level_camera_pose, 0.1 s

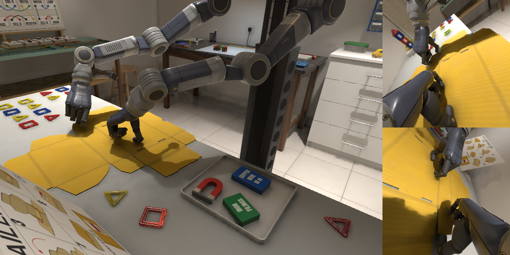R -371 401 754, -24 97 -10, 35 -1 -94, 32, tips 15 14 108, 16 78 108, 6 44 74, -10 40 66, -22 39 60. L -196 409 673, -1 100 -1, 91 1 -41, 30, tips 16 -15 107, 16 -78 107, 6 -44 74, -10 -41 66, -22 -39 60. Base. Camera 1209, 1 47 88, 100 -3 0
R407600439476597490535499406032t500500500i500500500m500500500r500500500l500500500 L451602418499600499591501459030t500500500i500500500m500500500r500500500l500500500 B500500500

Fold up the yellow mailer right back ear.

R408598437473596499535509407029t502503498l501500500 L452606418498600501591502458031t496500501i499500500r500501500
